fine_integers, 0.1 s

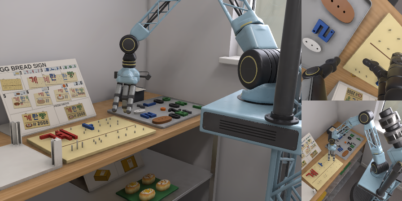R 655 -8 83, 1 2 -100, -44 90 1, 66, tips 0 -46 176, 30 118 162, 0 44 178, -30 122 159. Camera -266 1140 490, 55 -80 -25, -82 -58 3
65494,-769,8344,-7109,30483,208,6595,0,-4563,17604,3034,11837,16249,0,4362,17813,-3034,12195,15949

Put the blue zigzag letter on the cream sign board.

63962,-6279,8314,-2725,31253,105,6701,0,-4568,17607,3034,12440,15646,0,4335,17821,-3034,12515,15636
